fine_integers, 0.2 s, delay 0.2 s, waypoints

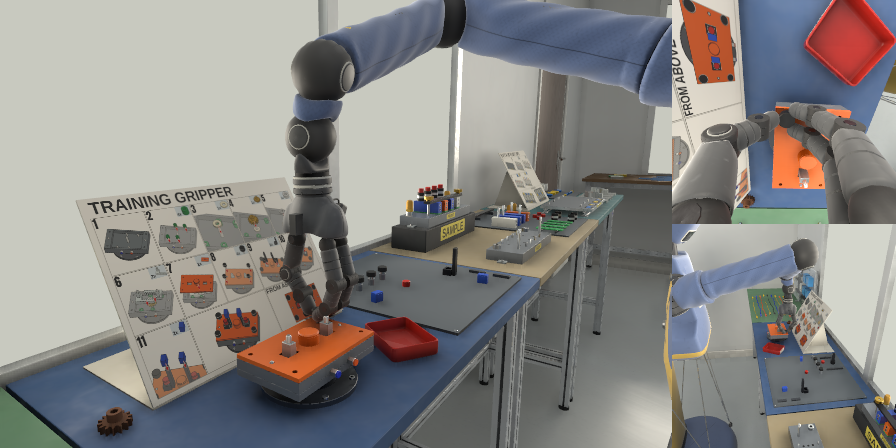R 626 108 78, -3 1 -100, -100 0 3, 10, tips 0 -17 177, 15 16 177, -15 15 178. Base. Camera 185 646 342, 59 -79 -19, -80 -60 -1
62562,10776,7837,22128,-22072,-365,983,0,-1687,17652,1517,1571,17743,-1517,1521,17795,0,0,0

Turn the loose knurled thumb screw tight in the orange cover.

62474,10535,7831,17134,-26199,-427,0,0,-267,17077,1517,698,17420,-1517,371,17387,19,8,-5
